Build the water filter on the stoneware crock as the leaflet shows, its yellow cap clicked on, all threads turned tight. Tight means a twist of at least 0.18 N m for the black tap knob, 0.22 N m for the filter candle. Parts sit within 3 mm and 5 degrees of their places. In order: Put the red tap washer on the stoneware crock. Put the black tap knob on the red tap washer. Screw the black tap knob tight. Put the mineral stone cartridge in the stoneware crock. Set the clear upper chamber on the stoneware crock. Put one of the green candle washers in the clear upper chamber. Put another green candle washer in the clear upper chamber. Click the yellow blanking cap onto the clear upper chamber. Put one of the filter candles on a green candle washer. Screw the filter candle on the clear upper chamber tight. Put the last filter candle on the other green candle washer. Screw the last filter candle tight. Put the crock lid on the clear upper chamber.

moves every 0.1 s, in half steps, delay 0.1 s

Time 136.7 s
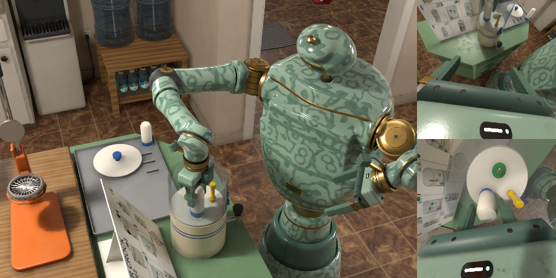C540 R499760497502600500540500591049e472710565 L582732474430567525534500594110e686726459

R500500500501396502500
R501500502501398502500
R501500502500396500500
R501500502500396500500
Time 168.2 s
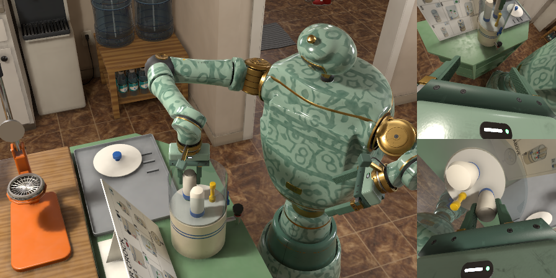C540 R494760513500600500400500497039e467708582 L582732474430566525534500594110e686726459

hold
hold
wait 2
R498500501500544500500
R498500501500586500500
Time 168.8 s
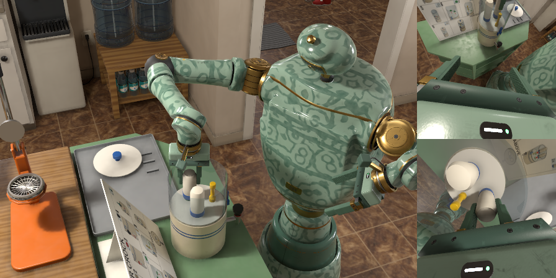C540 R493760513500600500400500497039e468708582 L582732474430566525534500594110e686726459

R498500501500600500500
R498500501500602500500
R498500501500602500500
R498500501498600501500e511466500
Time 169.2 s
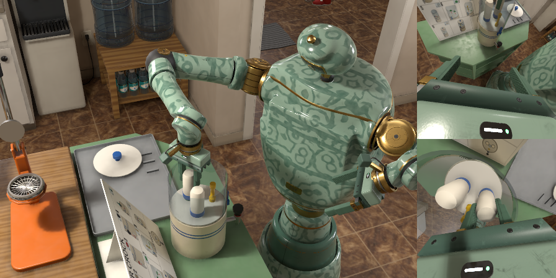C540 R494760513500600500422500563039e469702582 L582732474430566525534500594110e686726459

R498500501497602499500
R498500501497602499500
R498500501498600501500
R498500501498600501500e516462498
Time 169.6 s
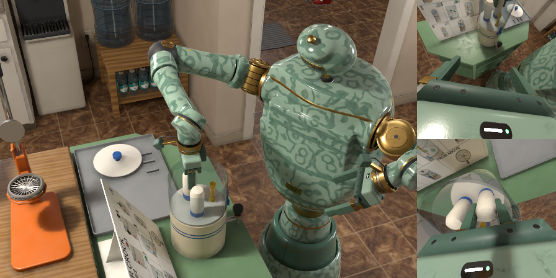C540 R494760513500600500488500599039e471695582 L582732474430566525534500594110e686726459

R498500501498600501500
R498500501498602501500
R498500501498600501500e511478500
R498500501498600501500e505488502
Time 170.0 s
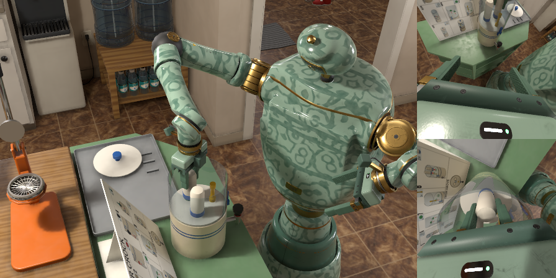C540 R494761513500600501561499579039e474688581 L582732474430566525534500594110e686726459

R498500501498602501500e501496504
R498500501498600501500e498502505
R498500501498600501500e497504503
R499500503498600501500e500498504
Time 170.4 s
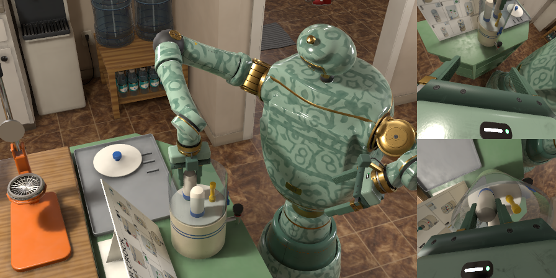C540 R494761513500600501599500514039e475686581 L582732474430567525534500594110e686726459

R499500503498598501500e498502505
R499500503498598501500e497504503
R498500501498600501500e499502503
R498498501498600501500e501498502
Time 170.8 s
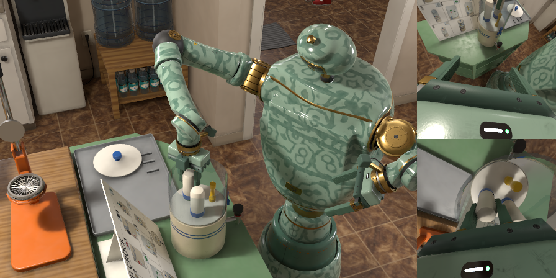C540 R493761513500600501581500441039e475687581 L582732474430566525534500594110e686726459

R498498501498600501500e501498502
R500498500498592501500e497504503
R500498500498558501500
hold
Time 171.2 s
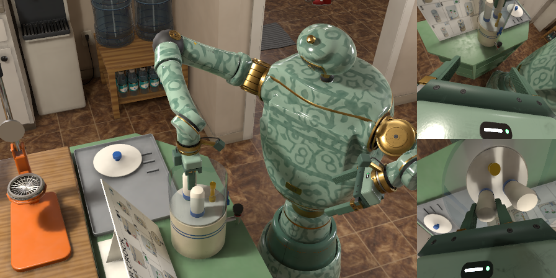C540 R493761513500600500519500402039e475687581 L582732474430567525534500594110e686726459

hold
hold
R500500500498500501510
hold
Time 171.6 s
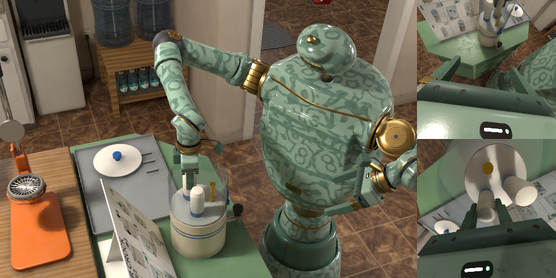C540 R493761513500600500510500401039e475687581 L582732474430567525534500594110e686726459

hold
hold
R501498502500474500500
R501498502501430502500
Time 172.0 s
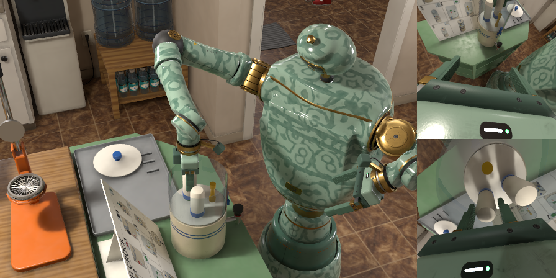C540 R493761513500600500513500401049e475687581 L582732474430567525534500594110e686726459

R500500500501402502500
R500500500500394500500
R499498503500392500500
R499498503501392502500
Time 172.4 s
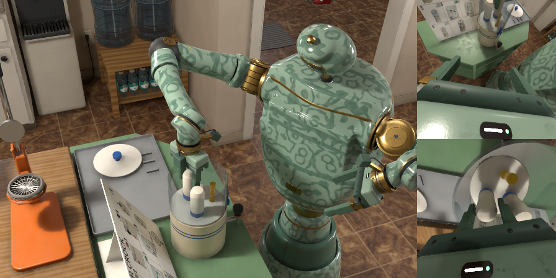C540 R493761513500600500577500436049e472693582 L582732474430567525534500594110e686726459

R501500502501392502500
R502500499500394500500
R500500500502394499500
R501500502501394502500
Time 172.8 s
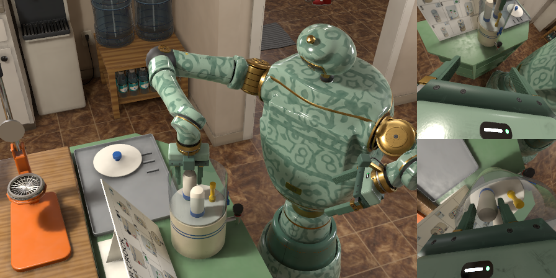C540 R493760513500600499599500514049e469701582 L582732474430567525534500594110e686726459

R501500502500392500500
R501500502500392500500
R500500500501392502500
R500500500501392502500
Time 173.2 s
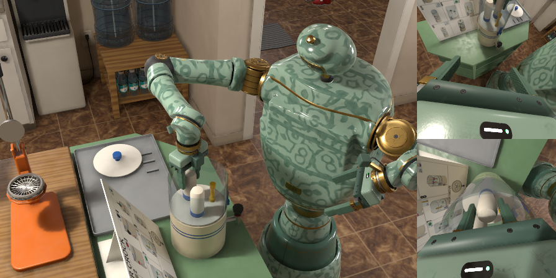C540 R493760513500600499556500583049e467708582 L582732474430567525534500594110e686726459

R503500501500394500500
R501500502500394500500
R501500502500392500500
R501500502500392500500e499538492
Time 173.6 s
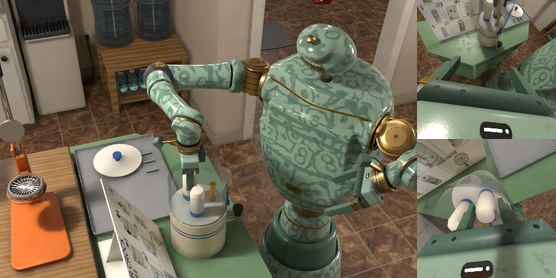C540 R493760513500600500477500597049e467715581 L582732474430567525534500594110e686726459

R500500500500392500500
R500502500501394502500
R503502501501394502500
R503500501500392500500
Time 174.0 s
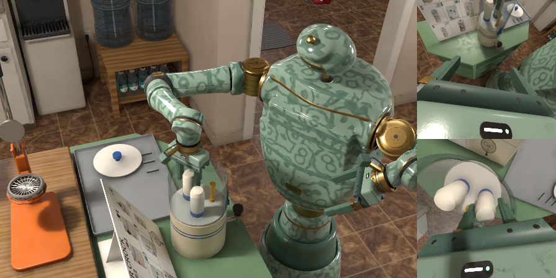C540 R493760513500600500412500548049e467722579 L582732474430567525534500594110e686726459

R500500500500392500500
R500500500500394500500e501510497
R501500502502418499500
R501498502500462500500
